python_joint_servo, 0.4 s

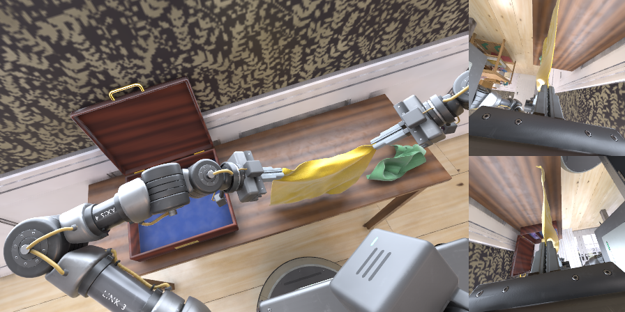R joints 115 70 -85 133 -50 34 -90, 387 -213 295, 7 74 -66, -100 4 -7, 2. L joints 115 47 -93 137 -32 10 106, 389 52 294, 7 -82 -57, 100 3 7, 2. Torso joints 608. Base. Camera 128 145 883, 51 -1 -86, -26 -95 -15
right.servo_j([2.014, 1.227, -1.490, 2.328, -0.877, 0.602, -1.569])
right.gripper.move(0.002)
left.servo_j([2.000, 0.827, -1.620, 2.388, -0.564, 0.168, 1.849])
left.gripper.move(0.002)
torso.move(0.608)
base.move(0.000, 0.000, 0.000)

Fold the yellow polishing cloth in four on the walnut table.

right.servo_j([1.984, 1.240, -1.500, 2.354, -0.865, 0.581, -1.584])
right.gripper.move(0.000)
left.servo_j([1.971, 0.830, -1.636, 2.418, -0.553, 0.125, 1.828])
left.gripper.move(0.000)
torso.move(0.609)
